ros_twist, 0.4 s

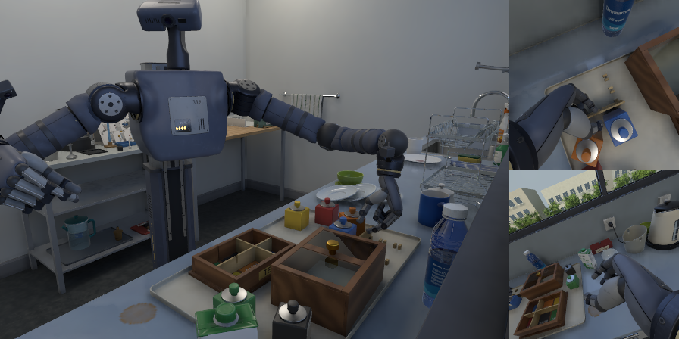R 499 -372 247, 17 80 -57, 98 -20 1, 18, tips 15 24 124, 15 70 125, 6 44 75, -10 40 66, -21 39 60. L 586 283 63, -42 -50 -76, -77 -25 59, 8, tips 15 -30 124, 15 -63 126, 6 -44 75, -10 -40 66, -21 -39 59. Base. Camera 1123 -412 431, -81 53 -26, 54 84 0

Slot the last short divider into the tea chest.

right_twist: {linear: {x: 0.000, y: 0.000, z: 0.000}, angular: {x: 0.00, y: 0.00, z: 0.00}}
right_gripper: {position: 0.018}
right_thumb: {thumb_x: 0.000, thumb_y: 0.000, thumb_z: 0.000}
right_index: {index_x: 0.000, index_y: 0.000, index_z: 0.000}
right_middle: {middle_x: 0.000, middle_y: 0.000, middle_z: 0.000}
right_ring: {ring_x: 0.000, ring_y: 0.000, ring_z: 0.000}
right_little: {little_x: 0.000, little_y: 0.000, little_z: 0.000}
left_twist: {linear: {x: 0.000, y: -0.001, z: -0.013}, angular: {x: 0.00, y: 0.00, z: 0.00}}
left_gripper: {position: 0.009}
left_thumb: {thumb_x: 0.000, thumb_y: 0.000, thumb_z: 0.000}
left_index: {index_x: 0.000, index_y: 0.000, index_z: 0.000}
left_middle: {middle_x: 0.000, middle_y: 0.000, middle_z: 0.000}
left_ring: {ring_x: 0.000, ring_y: 0.000, ring_z: 0.000}
left_little: {little_x: 0.000, little_y: 0.000, little_z: 0.000}
cmd_vel: {linear: {x: 0.000, y: 0.000}, angular: {z: 0.000}}
